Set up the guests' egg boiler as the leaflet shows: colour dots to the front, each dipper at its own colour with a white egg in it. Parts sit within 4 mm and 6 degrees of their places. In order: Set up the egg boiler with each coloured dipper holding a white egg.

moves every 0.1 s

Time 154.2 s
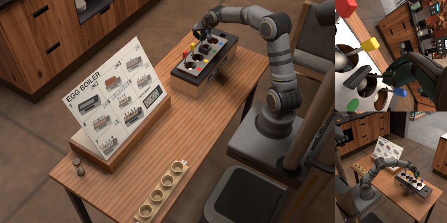C550 R543747568524595522418508556015t513525605i517553606m503552605e595672485

R500498500t500494500
R500493500t500497500m500505500
R500486500
R500475500
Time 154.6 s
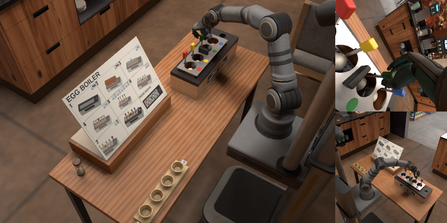C550 R543745568524595522418508556027t512520605i517558606m503559605e595671484

R500467501t500499500i501502500m500501500
R500463501t500493500i501507500m500507500
R500464501t500490500i500510500m500510500
R500472500
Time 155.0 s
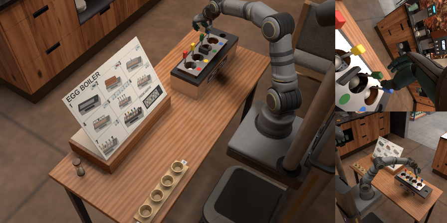C550 R543734568524595522418507556037t512515605i518565606m503565605e596670482

R500479500
R500488500
hold
hold
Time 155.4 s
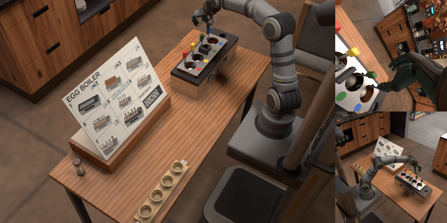C550 R543729568524595522418508556046t512510605i517569606m503569605e597669481

hold
hold
B499505500
B498514500
B498524500
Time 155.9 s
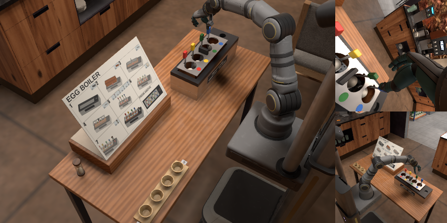C550 R542729565524595522418508556046t512510605i517569606m503569605e596669479

B497534500
B495544500
B494552500
B494559500
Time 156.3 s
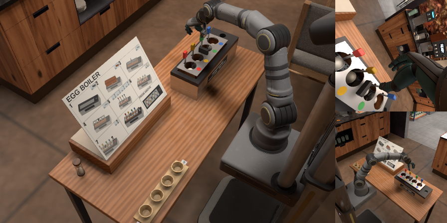C550 R533729549524595522418508556046t512510605i517569606m503569605e588669464

B493564500
B492569500
B492572500
B492573500
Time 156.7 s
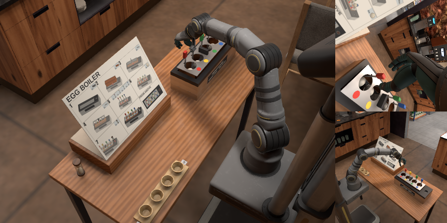C550 R520729523524595522418508556046t512510605i517569606m503569605e576669439

B492572500
B492571500
B493568499
B493562499
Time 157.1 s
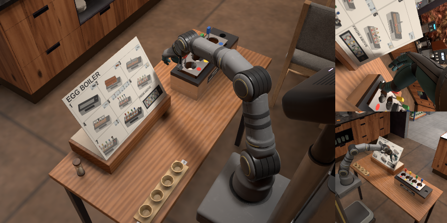C550 R507729498524595522418508556046t512510605i517569606m503569605e562669413

B494556500
B495548500
B496540500
B497530500
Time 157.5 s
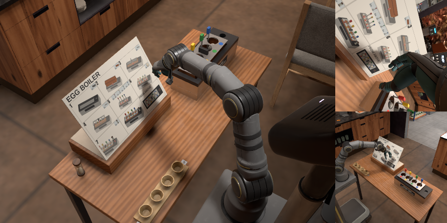C550 R498729481524595522418508556046t512510605i517569606m503569605e553669395

B498520500
B499510500
hold
hold
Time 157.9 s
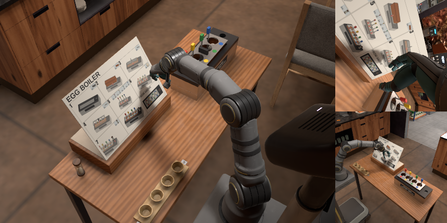C550 R497729478524595522418508556046t512510605i517569606m503569605e550669391

hold
hold
R494498495499501501500
R487496490498503501500
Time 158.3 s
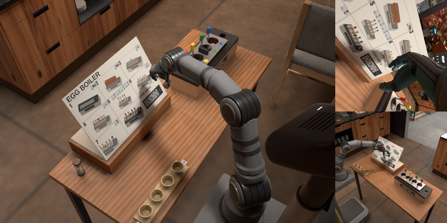C550 R496729477523595521418507557046t512510605i517569606m503569605e550669390

R475492480496507503500
R466489473495511505500
R458486465494514507500
R453484461493516508500
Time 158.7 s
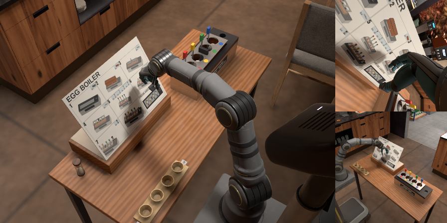C550 R484725468520597513425506566046t512510605i517569606m503569605e547669388

R450483458492517509500
R449483458492518509500
R449484458493518509500
R449484458494518510500
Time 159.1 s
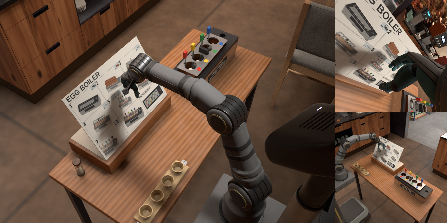C550 R467720454511599502440505579046t512510605i517569606m503569605e541669384

R450484457494517510500
R450484457495517511500
R450483457495518511500
R450484457496518511500
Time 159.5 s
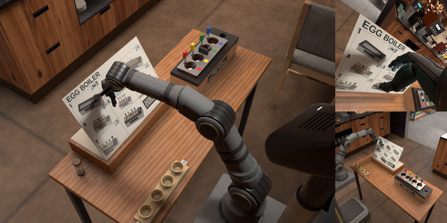C550 R449714440499600495456504590046t512510605i517569606m503569605e533671381

R449484457496518512500
R450486458497517512500
R450493458497517512500
R451503458498517512500
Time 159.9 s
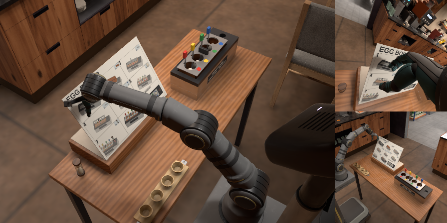C550 R432710426484599493475503597046t512510605i517569606m503569605e523677378

R456522463499518512500
R463539468499517512500
R473553476500517512500
R480561482500515511500
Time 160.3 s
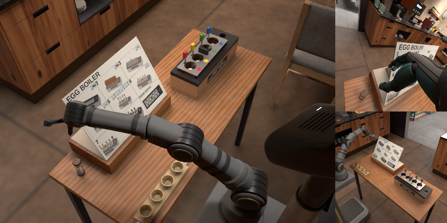C550 R419723416470595497494501600047t512510605i517569606m503569605e514684373

R486566488501512509500
R490568492501509506500
R494568495500506504500e487516496
R496566496500504503500
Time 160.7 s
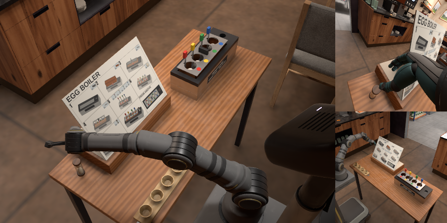C550 R415746413464593502505500600047t512510605i517569606m503569605e510688369

R498559498
R499551499
R499538499
R500527500
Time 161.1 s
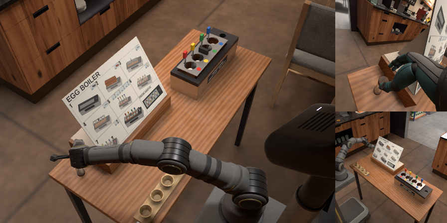C550 R414762412463593502506500600047t512510605i517569606m503569605e506694368

R501514501
R501506501
hold
hold
hold
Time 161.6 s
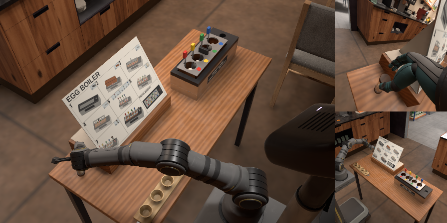C550 R415765412463593502506500600047t512510605i517569606m503569605e505695368

R500505501
R500512501
R500521501
R500525501t500504500i500497500m500497500
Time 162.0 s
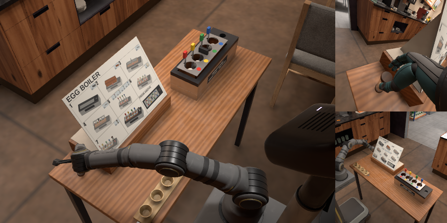C550 R414769412463593502506500600046t512510605i517569606m503569605e504697368

R501523501t500506500i500495500m500495500
R501518501t500506500m500495500
R501510500t500505500i500495500m500495500
Rt500504500i500494500m500495500
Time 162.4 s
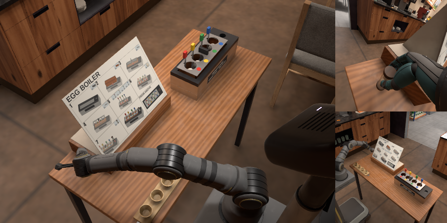C550 R414775412463593502506500600034t513516605i517563606m503563605e503700368

Rt500504500i500494500m500495500
Rt500504500i500494500m500495500
Rt500504500i500494500m500495500
Rt500505500i500494500m500495500
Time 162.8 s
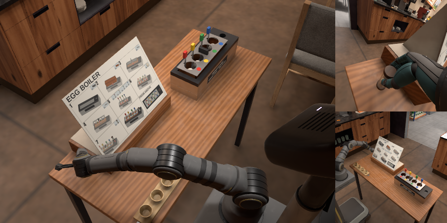C550 R415775412463593502506500600025t513520605i517557606m503557606e503700368

Rt500500499i500499500m500494500
Rt500502499i500497499m500499499
Rt501508498i500494498m501499499
Rt501514498i500492498m501498499
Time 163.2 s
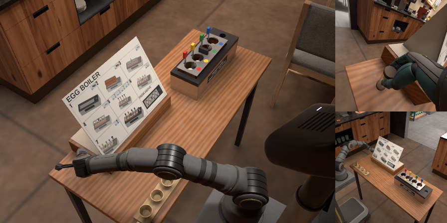C550 R415775412463593502506500600023t513520604i518555605m503555605e503700368

Rt501515497i500491498m500497499
Rm500496499
R501495501i499490497
R501488501m500496498
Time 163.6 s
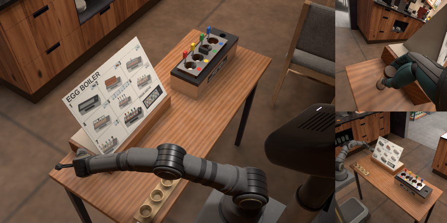C550 R415775412463593502506500600022t512521605i518555606m503556606e503700368

R508479496
R520474488
R534472479
R546475472
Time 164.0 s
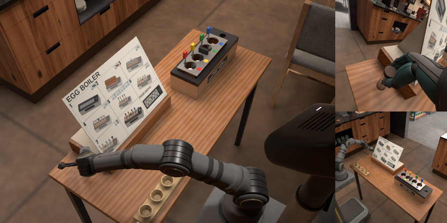C550 R421767408462593502506500600022t512521605i517555606m503555605e507691365

R553478468e539451482
R556482466
R553485468
R547488471
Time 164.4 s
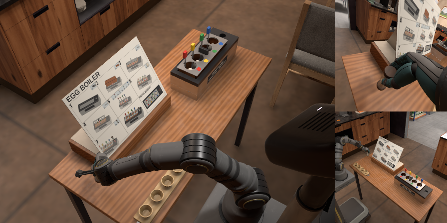C550 R438761396462592502506500600022t512521605i517555606m503555605e520676359

R538491477
R528493484
R518496490
hold
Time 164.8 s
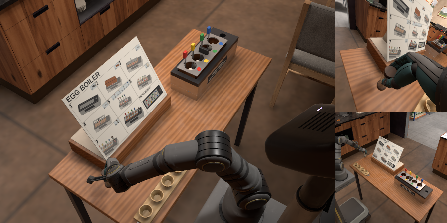C550 R447758391462593502506500600022t512521605i517555606m503555605e529670356

hold
hold
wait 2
B500496500
R501499501 B499489500
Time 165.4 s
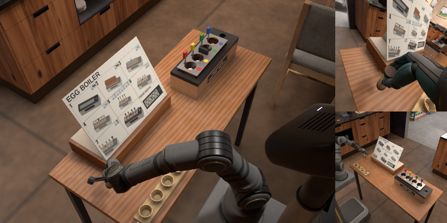C550 R448759390463593502506500600022t512521605i517555606m503555605e529670357

B498480500
B498471500
B497462500
B496455500
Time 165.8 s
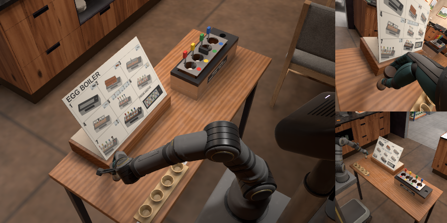C550 R455758399463593502506500600022t512521605i517555606m503555605e536669365

B496448500
B496442500
B495437500
B494432500
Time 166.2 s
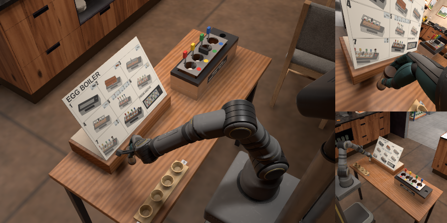C550 R469758417463593502506500600022t512521605i517555606m503555605e550669383

B494429500
B495426500
B495425500
B494424500
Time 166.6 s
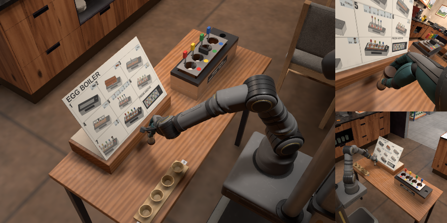C550 R487758441463593502506500600022t512521605i517555606m503555605e569669407

B494425500
B494426500
B494429500
B494433500
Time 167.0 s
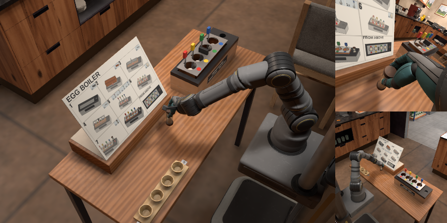C550 R506758465463593502506500600022t512521605i517555606m503555605e587669431

B495438500
B496443500
B496450500
B497457500
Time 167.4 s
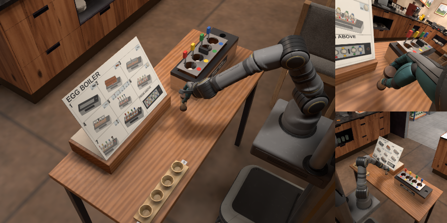C550 R521758483462593502506500600022t512521605i517555606m503555605e602669449

B497464500
B498472500
B498481500
B499491500
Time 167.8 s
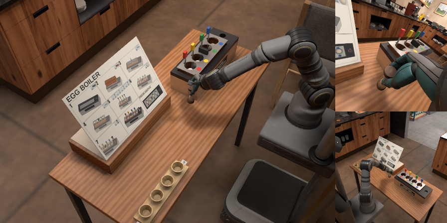C550 R528758493462593502506500600022t512521605i517555606m503555605e609669459

Rt502513496m500497499
hold
hold
hold
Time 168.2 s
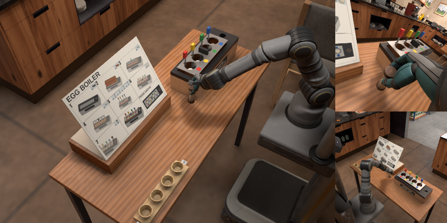C550 R528758493463593502506500600022t513521604i517555606m503555605e610669459

R501491502
R501481503
R504465509500502500500
R507455516500504500500
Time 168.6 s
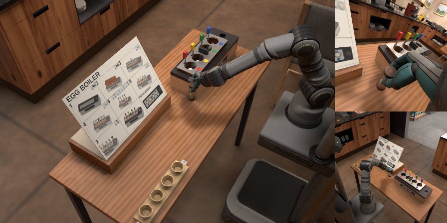C550 R529753494462593502506500600022t513521604i517555606m503555605e612668460

R512449528500508500500
R517450539500511500500
R521457550500513500500
R524465557500514500500
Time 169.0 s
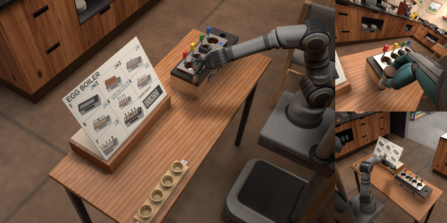C550 R534737505463593506517500599022t513521604i517555606m503555605e620664463

R526473561500514500500
R527480564500514500500
R528485565500514500500
R528490567500514500500
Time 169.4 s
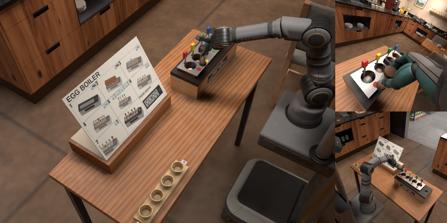C550 R543729525464593512532500595022t513521604i517555606m503555605e623664466

R528493567500514500500
R528496567500514500500
R528498567500514500500
R529500567501515500500
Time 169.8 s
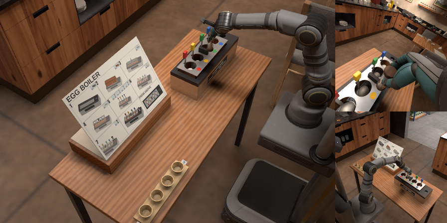C550 R553728547467593517547501588022t513521604i517555606m503555605e620665471

R529501567501514500500
R528503567501514500500
R528506567500514500500
R528510566500514500500
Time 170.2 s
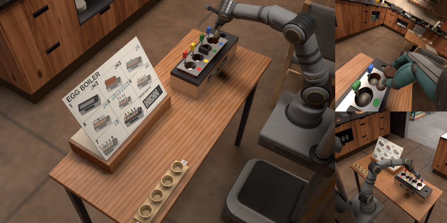C550 R563729570470593523561500579022t513521604i517555606m503555605e613670479

R527515564500514500500
R526521561501513500500
R521528551501511500500
R516532538501507500500
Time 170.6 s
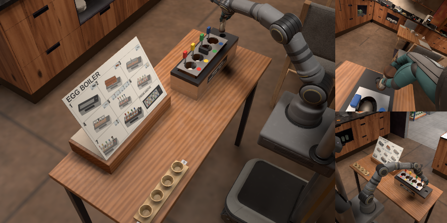C550 R572735590474593527573500569022t513521604i517555606m503555605e607679492

R510530523
R505524511
R502514504
hold
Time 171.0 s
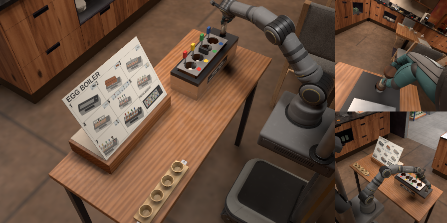C550 R574744596475593528575500567022t513521604i517555606m503555605e605684496

hold
hold
R500501500501501499500
R499502499
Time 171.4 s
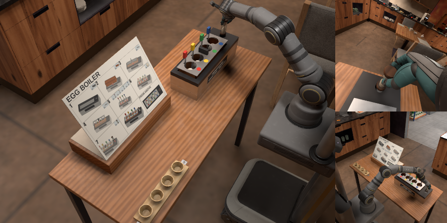C550 R574744596476593529575499566022t513521604i517555606m503555605e604684496

R499505499
R499507499
R500509500
R500509500
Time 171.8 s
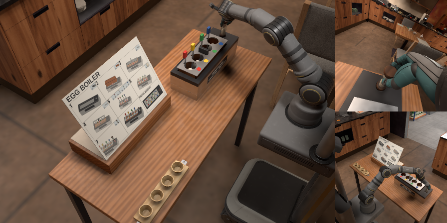C550 R574747596476593529575499566022t513521604i517555606m503555605e603685496

hold
hold
hold
hold
R500505500501500499500
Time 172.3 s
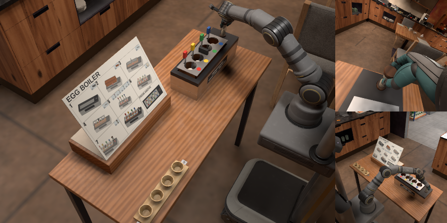C550 R574748596476593529575499566022t513521604i517555606m503555605e603685496

R500509500
R500512500
R501510501
R501507501
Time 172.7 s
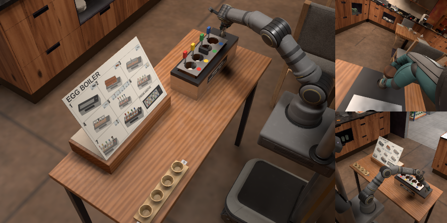C550 R574751596477593530575497566022t513521604i517555606m503555605e602687496

hold
hold
Rt500513497i500490497m501497500
hold
hold
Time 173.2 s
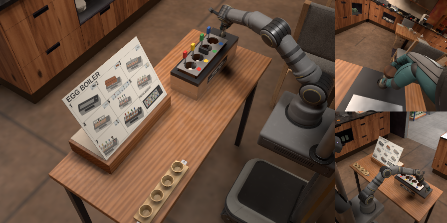C550 R574752596477593530575497566022t513521604i518555606m503555606e602687496

Rt500506499i500495499m500499500
R500501500500499500500t501500500i499500500m499500500
Rt500499500i500501500m499501500
Rt500499500i500502500m500502500
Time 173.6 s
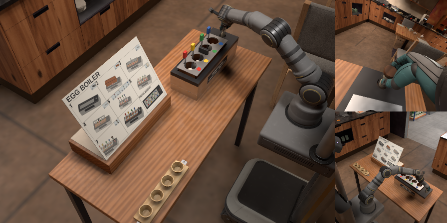C550 R574752596477593530575497566024t513519604i517556606m503556606e602687496

Rt500498500i500502500m500503500
Rt500497500i500503500m500503500
Rt500492500i500510499m500509499
R500498501t500494500
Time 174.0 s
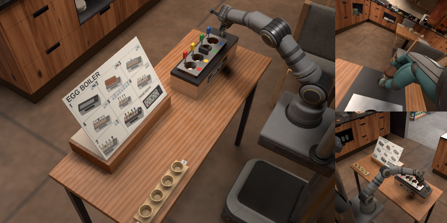C550 R574752596477593530574497567032t513516604i518561606m503561606e602687496

R500492501i500506500
R500485500i500502500
R501473500
R502462499t500498500i500502500m501502500
